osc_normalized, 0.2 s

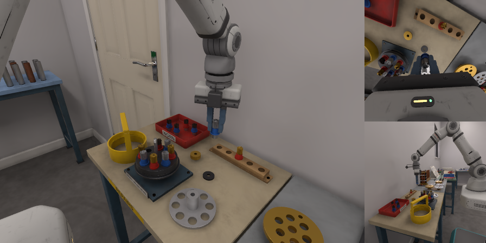R 566 170 963, 1 0 -100, 60 -80 0, 19. Base. Camera 227 -193 1243, 47 74 -47, 84 -54 -1

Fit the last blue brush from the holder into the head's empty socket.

[-0.215, 0.181, 0.032, -0.009, 0.005, -0.199, 0.77, 0.000, 0.000, 0.000]
